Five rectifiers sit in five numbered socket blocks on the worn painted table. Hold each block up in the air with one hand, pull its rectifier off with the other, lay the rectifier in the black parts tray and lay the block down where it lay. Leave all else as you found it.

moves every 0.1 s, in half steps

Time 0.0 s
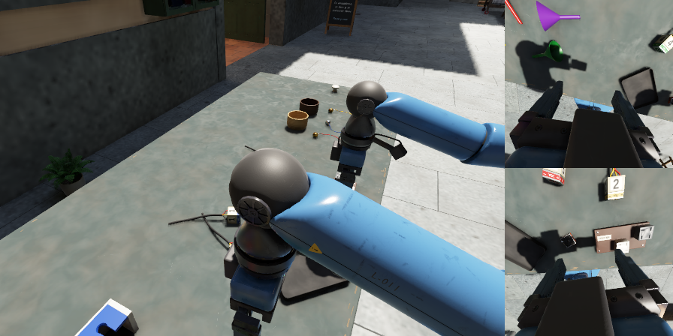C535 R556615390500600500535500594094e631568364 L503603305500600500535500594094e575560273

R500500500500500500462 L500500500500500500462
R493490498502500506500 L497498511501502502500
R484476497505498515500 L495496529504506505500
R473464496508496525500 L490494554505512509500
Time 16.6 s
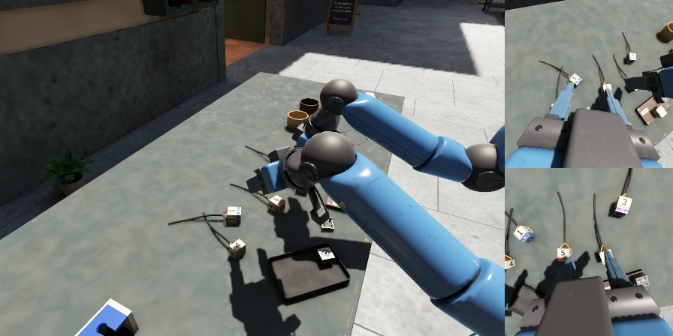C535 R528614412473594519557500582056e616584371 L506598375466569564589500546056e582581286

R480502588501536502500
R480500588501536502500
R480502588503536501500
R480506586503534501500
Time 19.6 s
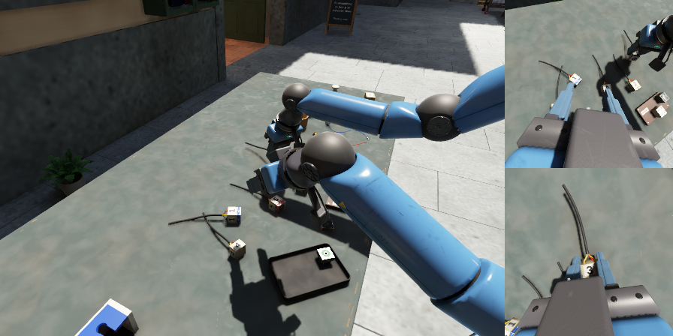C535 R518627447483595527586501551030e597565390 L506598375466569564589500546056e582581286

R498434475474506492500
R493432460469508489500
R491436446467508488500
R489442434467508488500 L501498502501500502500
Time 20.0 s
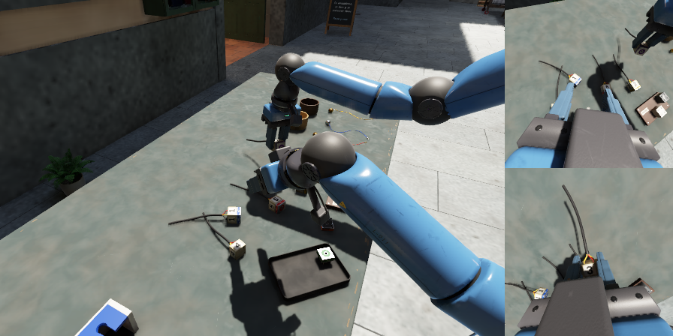C535 R517613439491599506589505545030e591557394 L506598375466569564589500547056e582581286

R486452425469508489500 L505490509504504505500
R485460421469508489500 L512480519509508508500
R484466417467508490500 L520472529514510510500
R483468415467508490500 L525466538519512513500
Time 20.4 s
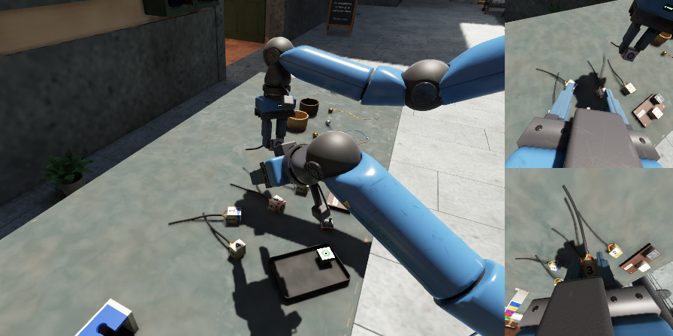C535 R514604422499599483592507538030e585549394 L509594379466563570591502542056e584582286

R484470417467508490500 L525462544519514515500
R483472421469508489500 L522464543519516515500
R486476437476506491500 L517470541519514513500
R492482454484504495500 L510478537514510510500
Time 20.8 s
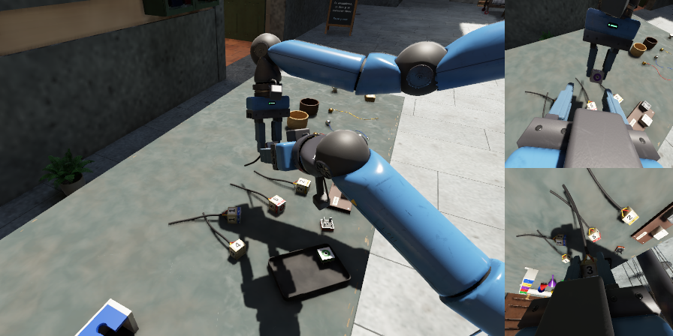C535 R510598405505592462595508532030e579541392 L514587389468549581594507533056e585582286

R496492476491502497500 L503488528508506506500
L498496520
R500498500498500501500 L497500511
hold
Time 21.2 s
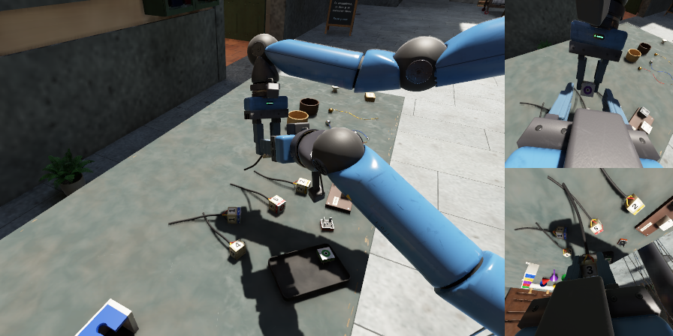C535 R510597402506591458595508530030e578540392 L514585394469545584595508531056e584581288

hold
hold
hold
L496506508
L493514517
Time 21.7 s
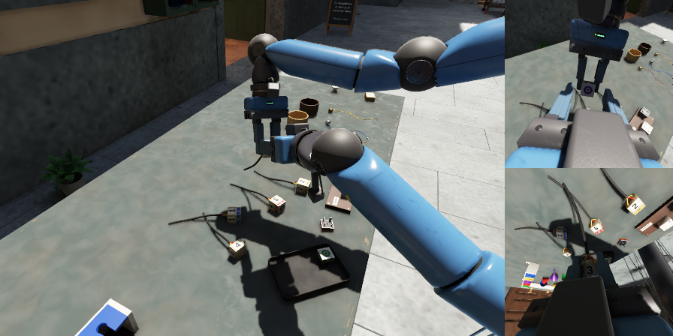C535 R510597402506591458595508530030e578540392 L513586394469545584595508531056e584581289

L494516521
L494516519501500502460
L494514513
L496510508500500500500
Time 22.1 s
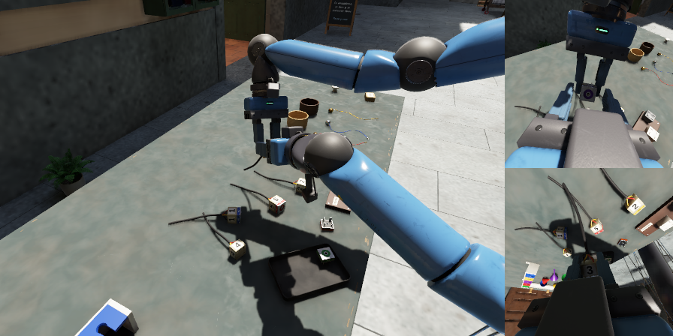C535 R510597402506591458595508530030e578540392 L512590399469544584595508531053e583579291

hold
hold
hold
hold
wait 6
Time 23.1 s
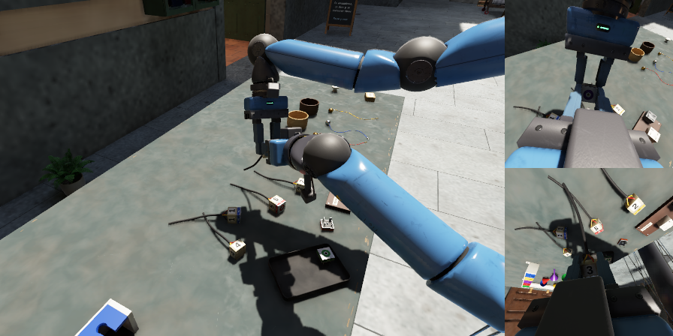C535 R510597402506591458595508530030e578540392 L511590399469545584595508530028e582579291

L510494497497494505500
L515490495496492508500
L502488493501504497500
L491490490504516486500
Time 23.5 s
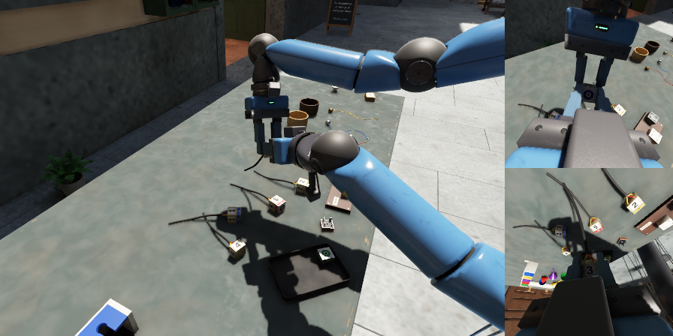C535 R510596402506590457595508531030e578540392 L512590399467545583594510532028e583579291

L500492494501504497500
R499504504504502499500 L514494498497488511500
R502504506503500501500 L507492496501498502500
R500502506501498504500 L493490492503514489500
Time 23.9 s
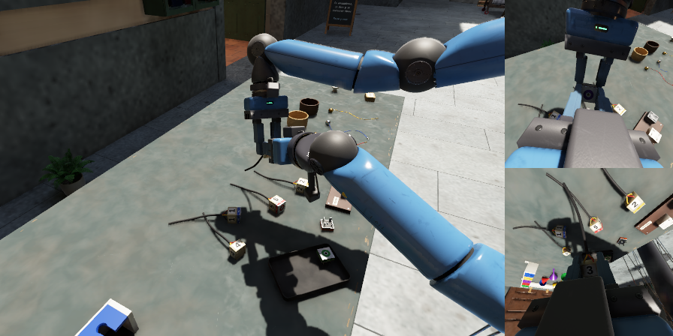C535 R510596402506590457595508531030e578540392 L512590398468546583594509532028e583579291

R499502504503502501500 L502492493501504497500
R502504506503504497500 L514494498497486511500
R500504506503500501500 L504494494499496503500
R497502505502498506500 L491490490505514488500
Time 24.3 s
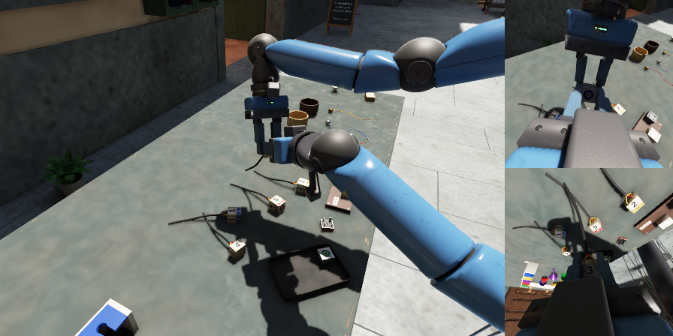C535 R510596402506590457595508531030e578540392 L512589398468546583594509532028e583579291

R497504505503502501500 L502492493501504497500
R502504506504506494500 L514494498497486511500
R502504506502502499500 L504492494501496502500
R497502503501496508500 L491490490503514489500
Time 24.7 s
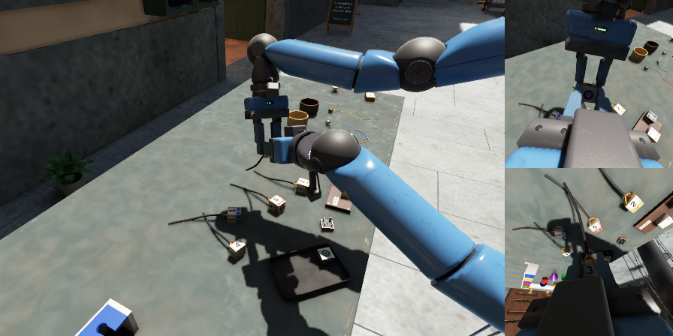C535 R510596402507590457595507530030e578540392 L512589398468546583594509532028e583580291

R497502505503500501500 L500492494501504497500
R502504506504506494500 L514494498498486513500
R502504506502502499500 L504492494499496504500
R497502503501494508500 L490488489504514486500
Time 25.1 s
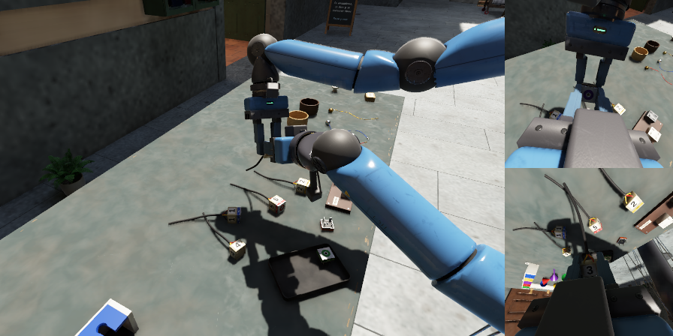C535 R510597402506590457595507530030e578540392 L512589397467546582594510532028e583580291

R497502503502496506500 L496484487503510491500
R502504506503502497500 L508484485499494504500
L511488490498492507500
R502498499
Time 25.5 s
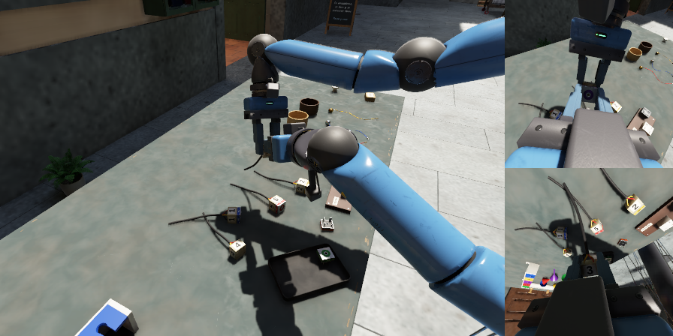C535 R510597403506591458595508531030e578540392 L513586395470546583595508530028e583580290

hold
hold
hold
hold
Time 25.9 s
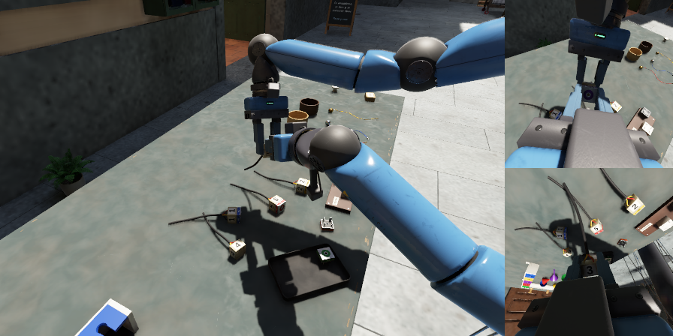C535 R510597402506591458595508531030e578540392 L513586395470546583595508530028e583580290

L507496483496498499500
L514496464490496495500
L521514441482494489500
L526538424474492485500
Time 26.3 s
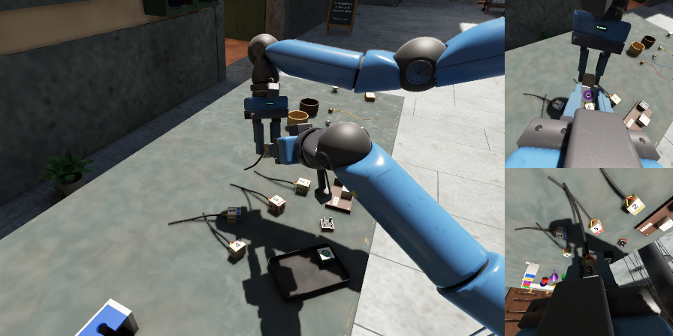C535 R510597403506591458595508531030e578540392 L516587388469554578594507532028e585582287

L528552417469490483500
R501500502 L525558416467490481500
R504506520507498502500 L525562421467490481500
R510514543516496505500 L526566424469490481500
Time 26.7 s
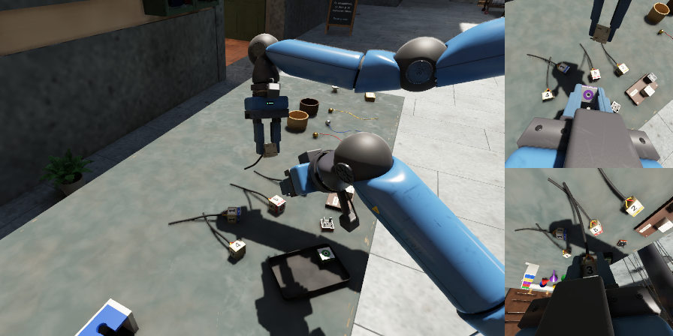C535 R510597404505592460595508531030e579540393 L521599370473574561592503538028e590585281

R515524565524494509500 L525574429467490481500
R516528581531492511500 L523578436467490481500
R518530589533492512500 L519580450469490483500
R518532589535492512500 L513580462472492486500
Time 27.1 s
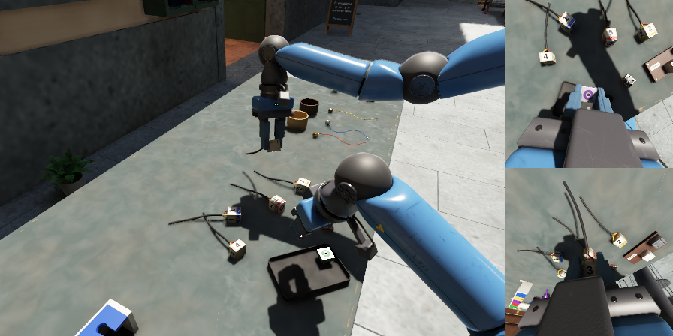C535 R514603421500598481592508538030e584548394 L526616356480590540589500545028e592587279

R516538587535492512500 L507568477477494488500
R514542584535492512500 L505556488484494490500
R514552575535492512500 L503540495492496494500
R513562565535492512500 L502526499497500499510
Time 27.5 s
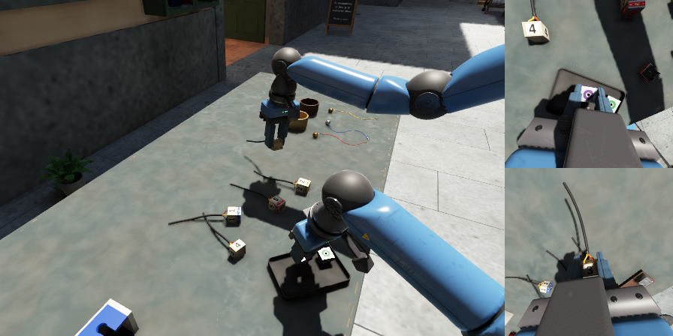C535 R517613439492599506589505545030e591557394 L527629353485595527587500549028e591586280

R507566548533492512500 L500512500500500500508
R502568533531492511500
R502562518523494507500
R500550506514496506500
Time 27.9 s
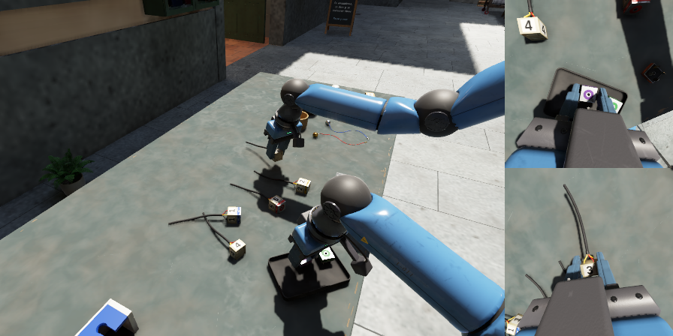C535 R518628447484595527586500551030e596564391 L527631353485595527587500549036e591586280

R498538501
R500526500501500502516 L502500499
R500512500500500500500
hold
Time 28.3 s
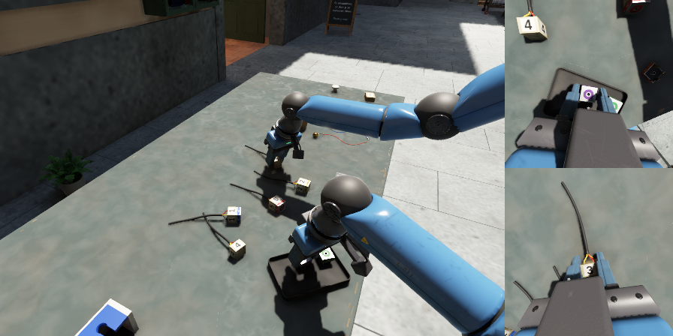C535 R518634448482594529586500551030e596565390 L527631353485595527587500549036e591586280

hold
hold
hold
hold
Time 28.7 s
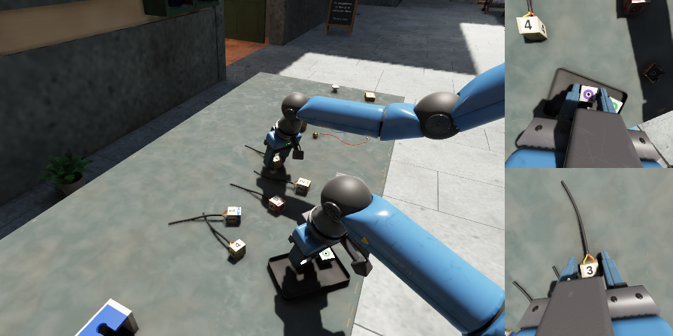C535 R518634448482594529586500551046e596565390 L527631353485595527587500549036e591586280

hold
hold
R501480497 L501480497
R503460495500498500510 L501460497501500502520
R505448490500492500500 L501450497506502504500
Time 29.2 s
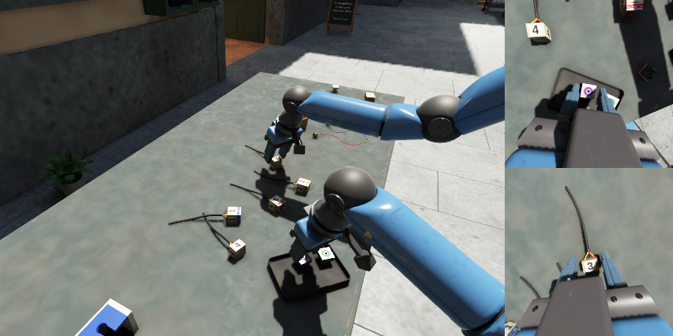C535 R518628447482594529585500553047e597566389 L527625352484595528587500548036e591586280

R510442484500486500500 L500446500513502508500
R519442467500476500500 L495442510523502512500
R531450448500468500500 L490440520528504516500
R540468436500466500500 L483444526531504517500
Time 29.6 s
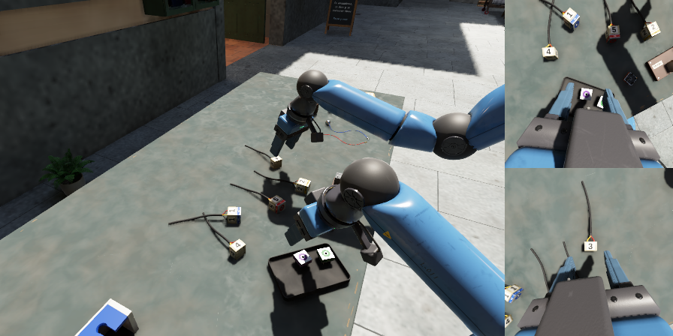C535 R524616438476594525573500568056e604574385 L526612355476586545589501546056e594588277

R544484429499464498500 L478444535531504517500
R546496426499464498500 L475448540531504517500
R544502427500466500500 L476454542531502517500
R539508433500468500500 L478462535528502514500
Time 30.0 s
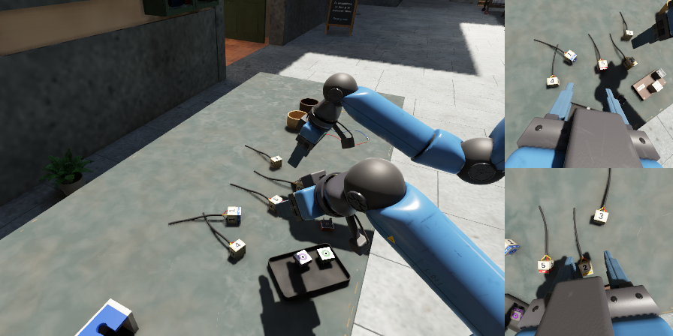C535 R533615422470594519553500585056e617583376 L520602364467570564590501545056e594588275

R532512443499472498500 L483470526520502510500
R513518468497482499500 L490484516511502507500
R498520492498492501500
R494514502
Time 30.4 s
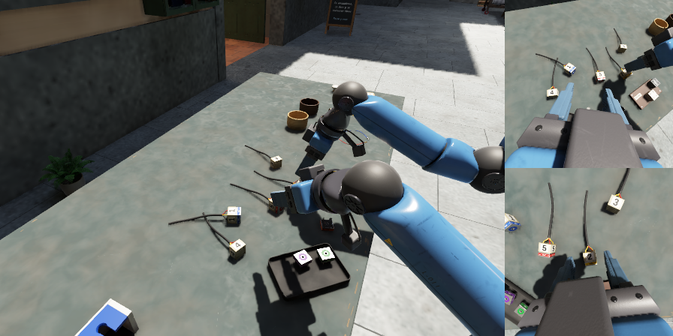C535 R536619417469594515542500591056e622586373 L519599367465564569590502544056e594588275

hold
hold
hold
hold
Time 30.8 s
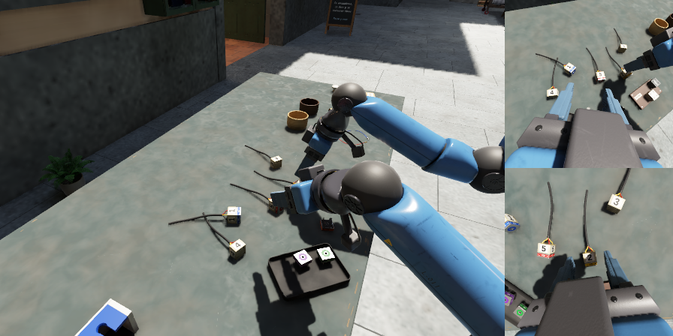C535 R535619417469594514542500591056e622586373 L519599367465564569590502544056e594588275

R498516501
R494534502
R494542500
R494540500
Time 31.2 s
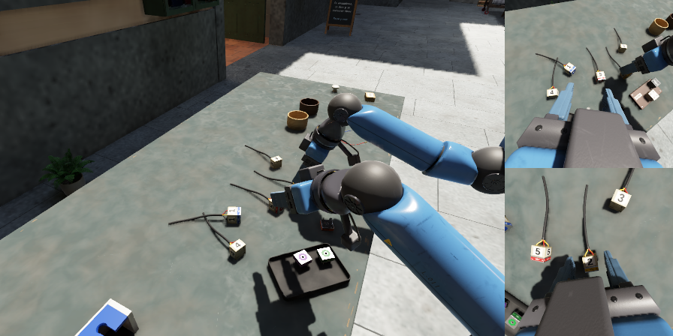C535 R534627417469594514543500591056e622586372 L519599367465564569590502544056e594588275

R496536501
R497530503500500500460
R497524503
R498516501
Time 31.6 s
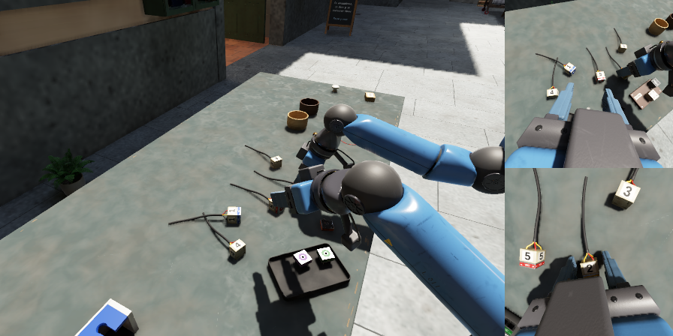C535 R533633417469594514542500591043e622586372 L519599367465564569590502544056e594588275

hold
R500502500
R500500500
hold
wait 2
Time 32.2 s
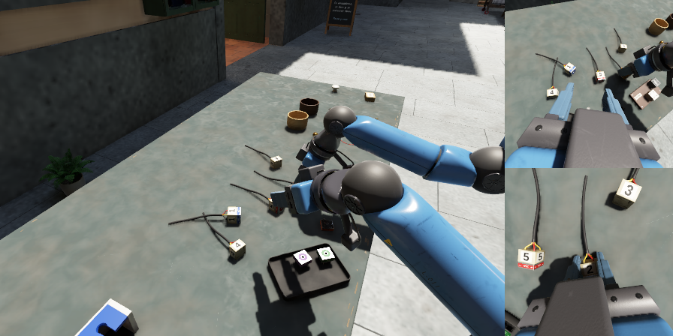C535 R533633417469594514543500591030e622586372 L519599367465564569590502544056e594588275

R500480500
R500458500499502498500
R499446496494510494500
R496442493487518487500
